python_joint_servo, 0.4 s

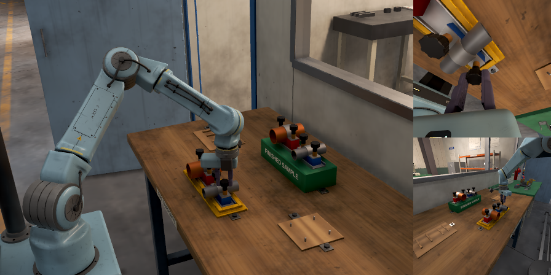R joints -47 49 -61 106 33 67 64, 550 67 88, 0 0 -100, 88 -48 0, 24. Torso joints 531. Base. Camera 99 -1048 774, 30 86 -41, 93 -35 -6
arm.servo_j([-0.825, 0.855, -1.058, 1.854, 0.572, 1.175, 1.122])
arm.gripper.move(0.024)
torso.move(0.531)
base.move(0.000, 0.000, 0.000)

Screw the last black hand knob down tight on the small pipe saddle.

arm.servo_j([-0.927, 1.018, -1.306, 1.896, 0.696, 1.387, 1.800])
arm.gripper.move(0.018)
torso.move(0.533)
